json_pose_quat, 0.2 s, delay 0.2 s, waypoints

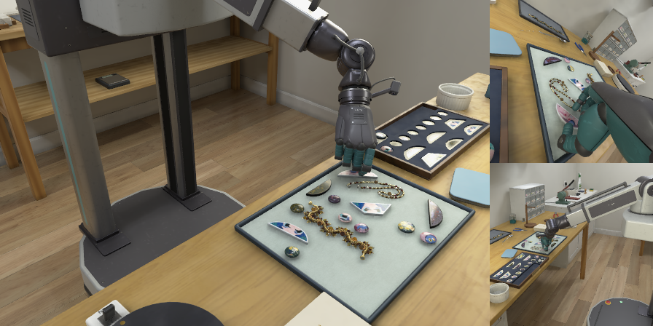R 616 104 764, 2 -2 -100, 69 -72 3, 12, tips 18 26 104, 17 69 106, 6 36 86, -8 31 78, -18 32 70. Base. Camera 989 -553 1234, -63 57 -53, 67 74 0
{"arm": {"position": [0.616, 0.104, 0.764], "rotation": [0.014, 0.928, 0.372, 0.007], "gripper": 0.012, "thumb": [0.018, 0.026, 0.104], "index": [0.017, 0.069, 0.106], "middle": [0.006, 0.036, 0.086], "ring": [-0.008, 0.031, 0.078], "little": [-0.018, 0.032, 0.070]}, "base": [0.000, 0.000, 0.000]}

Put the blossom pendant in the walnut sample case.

{"arm": {"position": [0.617, 0.101, 0.755], "thumb": [0.018, 0.025, 0.104], "index": [0.017, 0.070, 0.105], "middle": [0.006, 0.036, 0.087], "ring": [-0.009, 0.032, 0.077], "little": [-0.018, 0.033, 0.070]}}
